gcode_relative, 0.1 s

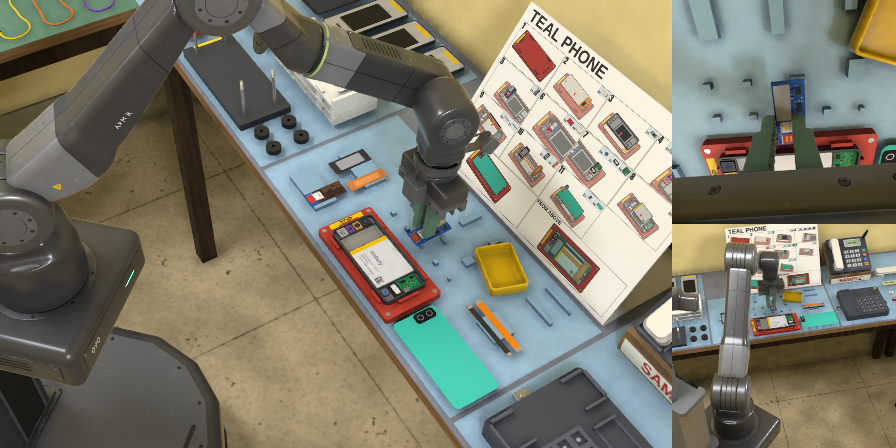R 615 218 44, -5 -5 -100, 71 -70 0, 14. Base. Camera 696 -681 1087, -16 63 -76, 97 24 0

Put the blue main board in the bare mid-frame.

G91 G1 X-18.1 Y-4.5 Z0.5 A0.7 B-0.6 C0.0 S13.0
